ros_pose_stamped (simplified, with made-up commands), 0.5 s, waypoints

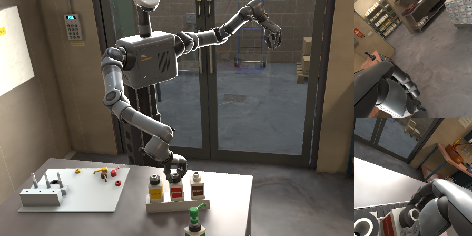R 633 -258 1027, -1 0 -100, -21 98 0, 41, tips 17 18 124, 26 75 125, 6 75 125, -13 40 67. L 427 539 1379, 0 0 -100, -90 -44 0, 5, tips 17 -36 124, 24 -57 125, 6 -57 125, -13 -40 67. Base. Camera 1710 -928 1906, -76 49 -43, 57 82 -7
right_pose: {position: {x: 0.6331, y: -0.2575, z: 1.0265}, orientation: {x: 0.107, y: -0.994, z: -0.001, w: 0.003}}
right_gripper: {position: 0.0407}
right_thumb: {thumb_x: 0.0168, thumb_y: 0.0177, thumb_z: 0.1237}
right_index: {index_x: 0.0261, index_y: 0.0749, index_z: 0.1248}
right_middle: {middle_x: 0.0056, middle_y: 0.0750, middle_z: 0.1248}
right_ring: {ring_x: -0.0131, ring_y: 0.0403, ring_z: 0.0666}
left_pose: {position: {x: 0.4267, y: 0.5385, z: 1.3789}, orientation: {x: 0.847, y: -0.531, z: -0.002, w: 0.001}}
left_gripper: {position: 0.0048}
left_thumb: {thumb_x: 0.0171, thumb_y: -0.0360, thumb_z: 0.1236}
left_index: {index_x: 0.0244, index_y: -0.0574, index_z: 0.1249}
left_middle: {middle_x: 0.0056, middle_y: -0.0573, middle_z: 0.1247}
left_ring: {ring_x: -0.0131, ring_y: -0.0403, ring_z: 0.0667}
base: {forward: 0.0000, left: 0.0000, turn_left: 0.000}

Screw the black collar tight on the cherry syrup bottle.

right_pose: {position: {x: 0.6327, y: -0.2576, z: 1.0245}, orientation: {x: -0.243, y: -0.970, z: 0.001, w: 0.005}}
right_gripper: {position: 0.0214}
right_thumb: {thumb_x: 0.0194, thumb_y: 0.0461, thumb_z: 0.1162}
right_index: {index_x: 0.0250, index_y: 0.0607, index_z: 0.1218}
right_middle: {middle_x: 0.0056, middle_y: 0.0607, middle_z: 0.1207}
right_ring: {ring_x: -0.0131, ring_y: 0.0403, ring_z: 0.0636}
left_pose: {position: {x: 0.4266, y: 0.5381, z: 1.3791}, orientation: {x: 0.848, y: -0.531, z: -0.003, w: 0.000}}
left_gripper: {position: 0.0049}
left_thumb: {thumb_x: 0.0172, thumb_y: -0.0360, thumb_z: 0.1236}
left_index: {index_x: 0.0244, index_y: -0.0569, index_z: 0.1248}
left_middle: {middle_x: 0.0056, middle_y: -0.0577, middle_z: 0.1249}
left_ring: {ring_x: -0.0131, ring_y: -0.0406, ring_z: 0.0670}
base: {forward: 0.0000, left: 0.0000, turn_left: 0.001}
